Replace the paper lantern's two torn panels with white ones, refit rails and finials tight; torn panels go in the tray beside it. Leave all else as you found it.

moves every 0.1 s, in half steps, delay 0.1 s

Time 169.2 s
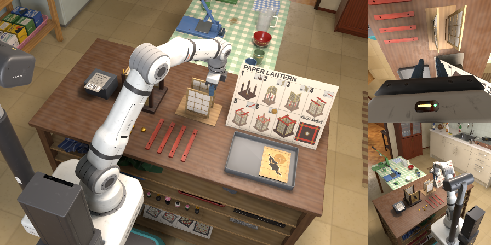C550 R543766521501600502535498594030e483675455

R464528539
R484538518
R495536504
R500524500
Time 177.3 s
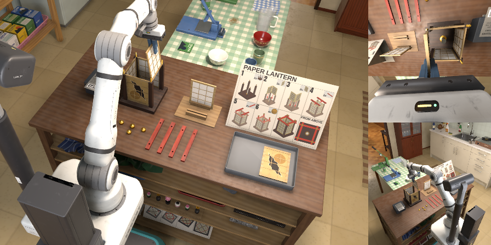C550 R483749558513599498407512535004e455674468

R514506497502500515500
R511504497
hold
R500500500
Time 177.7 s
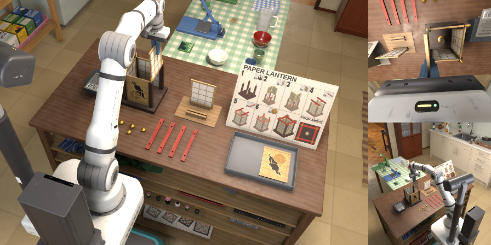C550 R485750557504600499406504535004e458675468

hold
hold
R504510498500500504500
R508522498501500510500
R508536498
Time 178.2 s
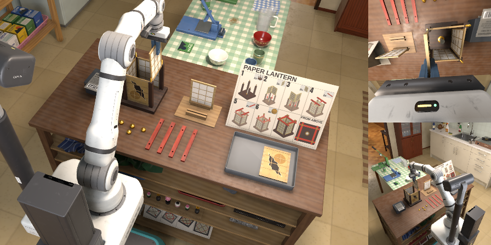C550 R485750557504600499406504535004e458675468

R504544498
R500556500
R500568500
R500574500499500502500
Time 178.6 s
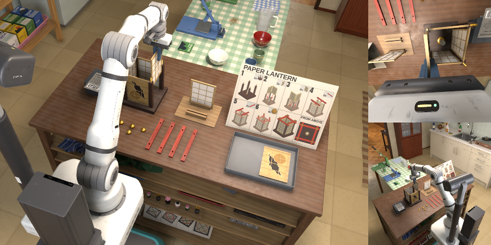C550 R486759557501600500406501535004e460676470

R500576500
R501574498
R500576500
R500570500
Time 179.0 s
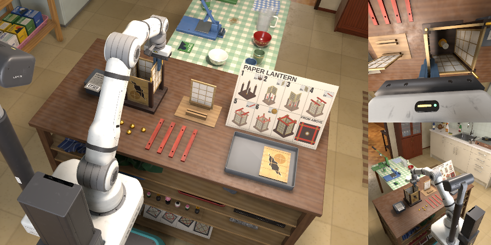C550 R486774557500600499406500535004e461680474

R500562500
R498542499
R500524500
R501508498
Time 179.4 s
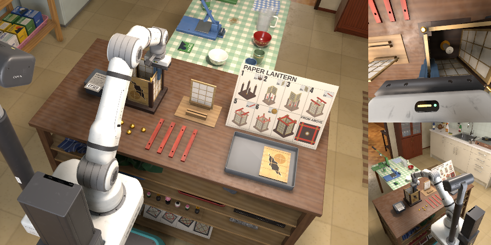C550 R486787557500600499406500535004e462684478

hold
R500502500
hold
hold
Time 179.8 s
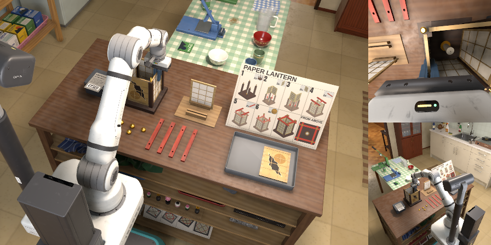C550 R486788557500600500406500535004e463684478

R500502500500500500526
hold
hold
hold
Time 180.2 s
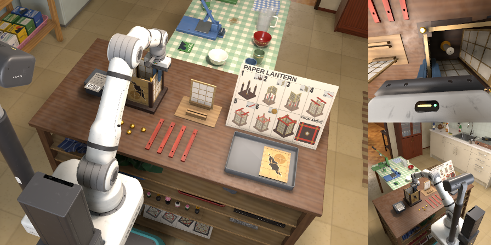C550 R486788557500600499406500535014e463684478

hold
hold
R500490500
R501474498
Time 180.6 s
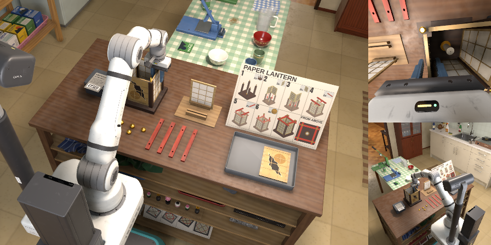C550 R486788557500600499406500535030e463684478

R501450498
R500428500
R497412498500516500500
R492404495500546500500
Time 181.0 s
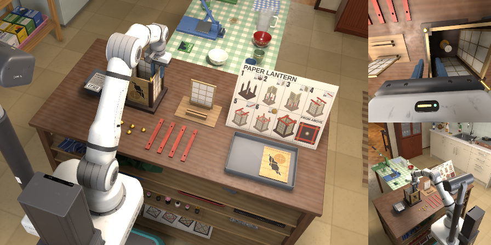C550 R486779557500600500406500535030e462681475

R481404488500576500500
R467408482500596500500
R450420474500606500500
R437434465500610500500
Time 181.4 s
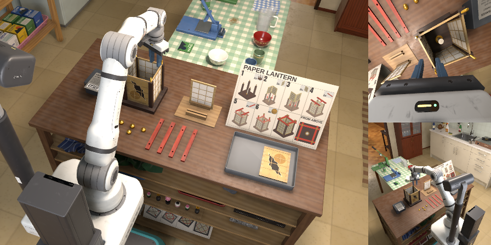C550 R483760555500600500432500573030e458675468

R432462462500606500500
R435494464499596502500
R448532470499584502500
R463564479500572500500
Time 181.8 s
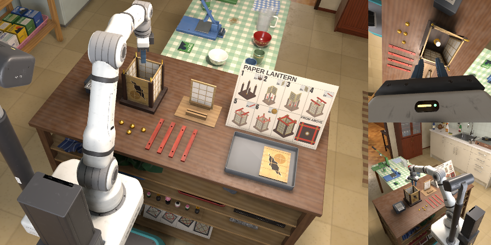C550 R470752548500600500498500600030e452668459

R478576486500552500500
R490568494500526500500
R498548499
R500530500
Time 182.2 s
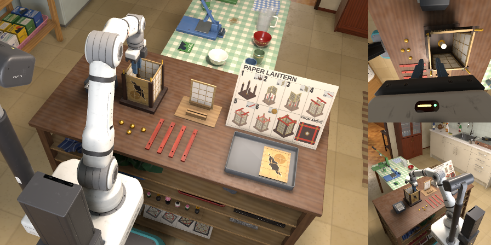C550 R464765545500600500534500594030e450668460

R500514500
hold
hold
hold
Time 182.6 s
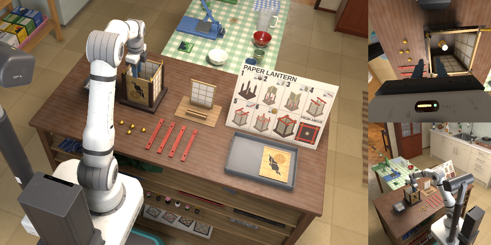C550 R464769545500600500534500594030e451669461

R500514500
R500528500
R500544500
R502550501
R500550500
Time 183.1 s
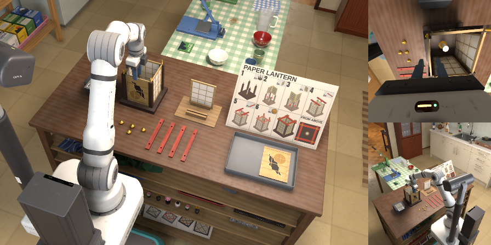C550 R464774545500600500534500594030e451670463

R500544500
R500530500502502501500
R500518500
hold
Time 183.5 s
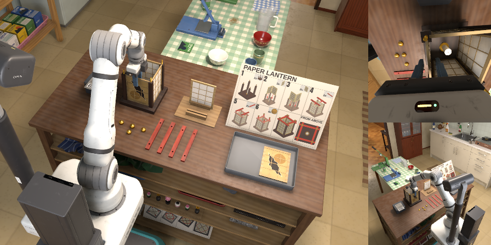C550 R464783545500600500535500594030e452673467

hold
hold
R501500498500498500470
hold
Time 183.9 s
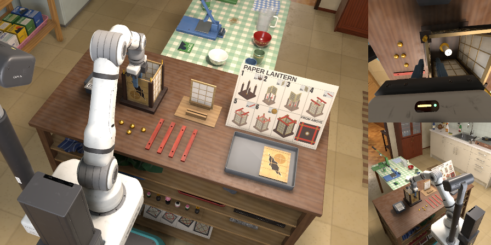C550 R464784545500600500535500594030e452673467

R500500500
hold
hold
hold
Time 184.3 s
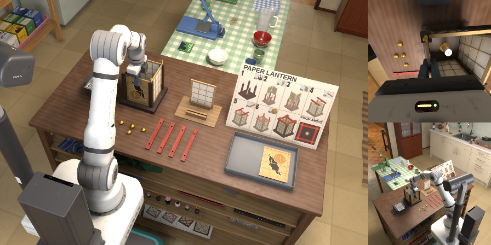C550 R465784545500600500534500594005e452673468

hold
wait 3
R500480500
R500460500
R500440500
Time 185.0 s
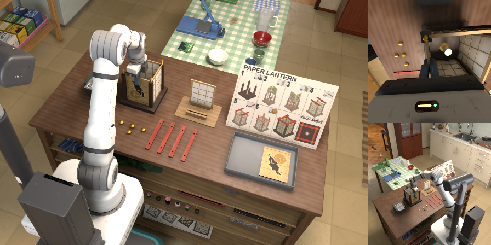C550 R464782545500600500535500594004e452673467

R500432500
R500426500
R500426500
R500426500
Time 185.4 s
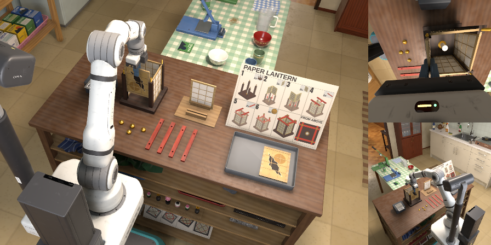C550 R464768545500600500535500594004e451669462

R500426500
R501426498
R500426500
R500428500
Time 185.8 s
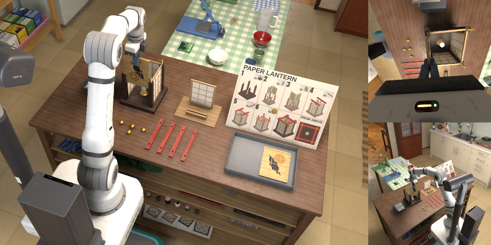C550 R465753545500600500534500594004e450667457

R500428500
R500428500
R501430498
R511444493
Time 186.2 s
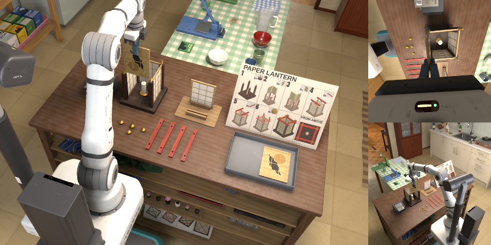C550 R465738545500600500534500594004e449665453

R527462484
R555480464
R581494449
R602506434
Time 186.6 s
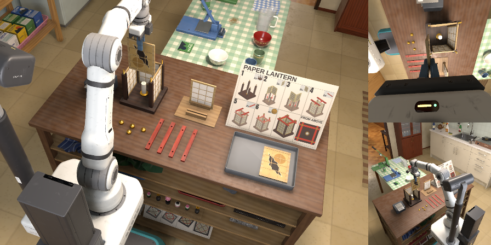C550 R472731540500600500534500594004e451663450

R612514431
R615518428
R614522430501500498500
R615526433508500495500
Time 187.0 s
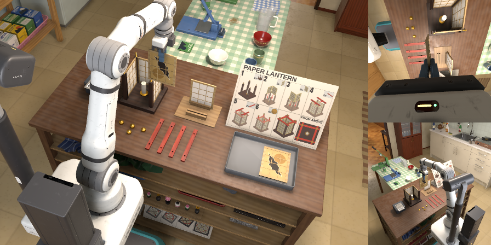C550 R495734526499600501534500594004e456661442

R615528433517500492500
R614530434524498491500
R614532434527498491500
R615534437526498488500
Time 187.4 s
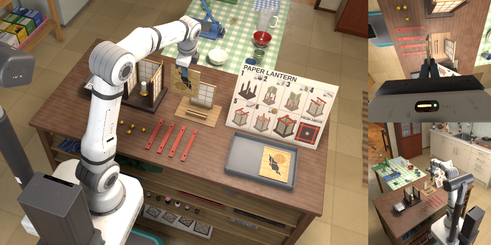C550 R518740513503599513533486593004e460659434

R615536437526498488500
R614536439528498489500
R614538439528498489500
R614540439526500488500
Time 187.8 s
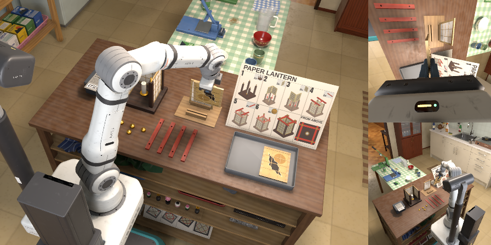C550 R541747500509594532531467589004e465659428

R612544438525500490500
R612548440525498490500
R611552442528498489500
R607556442526498488500
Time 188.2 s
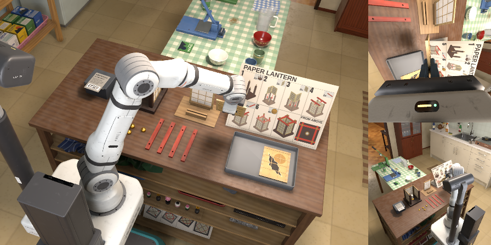C550 R564757488514586549527449582004e477662426

R601560443522500490500
R590572450516500493500
R575580459
R545576474
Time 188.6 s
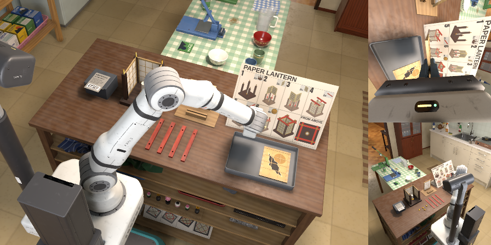C550 R584770477518577561523436574004e495670424

R519562488501500498500
R504542498
R500526500
hold
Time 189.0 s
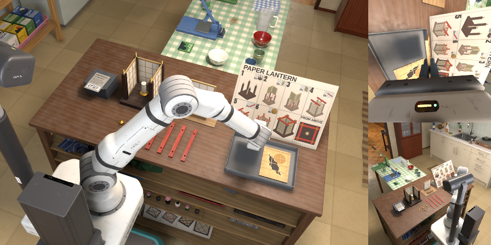C550 R588782474519576562523436573004e505677423

hold
hold
R500500500
R500504500
R500518500
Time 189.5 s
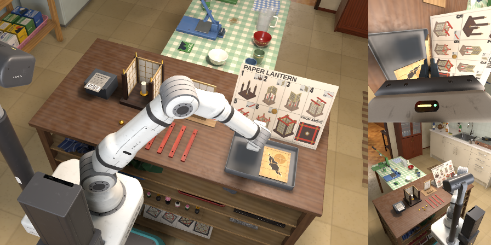C550 R588782474519577561523436573004e505678424

R500536500
R500550500
R498554499
R498542499
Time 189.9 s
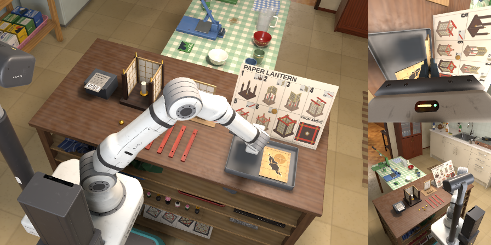C550 R588789474519577561523436573004e508681424

R500526500500500500516
R500510500
hold
R500500500
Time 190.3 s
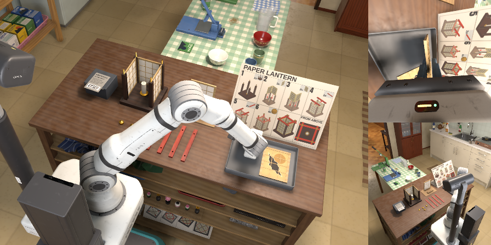C550 R588795474519577562523436573015e511684425

R501500498500500500540
R497510489
R494520480
R490528470
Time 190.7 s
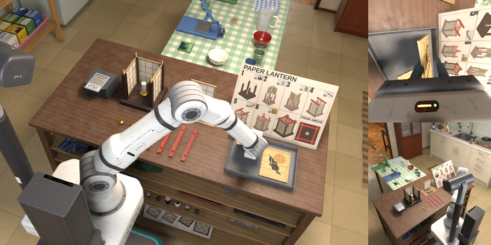C550 R588796474519577562523436573038e512684425

R490532468
R488534467
R490536468
R491536473
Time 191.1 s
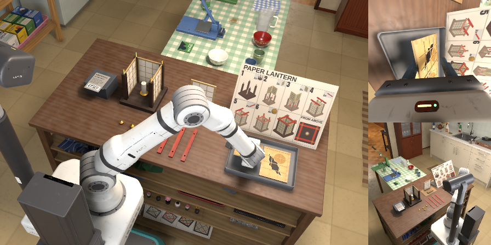C550 R586802467519576562522436573060e514686422

R493528477
R493504477
R493482474
R492476479
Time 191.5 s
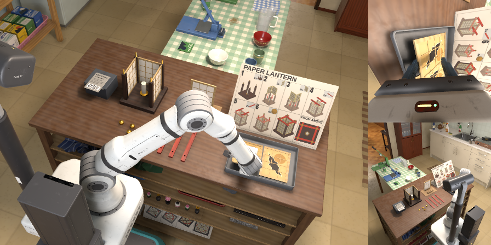C550 R584807462519576562523436573060e516687419

R494482487
R497492493
hold
hold
